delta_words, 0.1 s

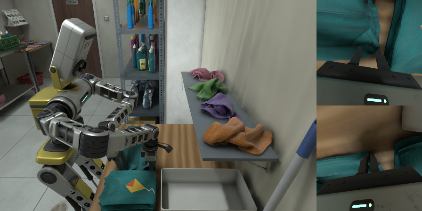R -39 713 766, 0 100 5, -2 5 -100, 7. L -172 693 761, 27 96 -4, -17 0 -99, 40. Base. Camera 1559, 0 45 89, 100 1 0

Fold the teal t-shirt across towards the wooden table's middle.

R down 1 tipaway 0 open 1 L right 1 down 11 tipaway 0 B500500500
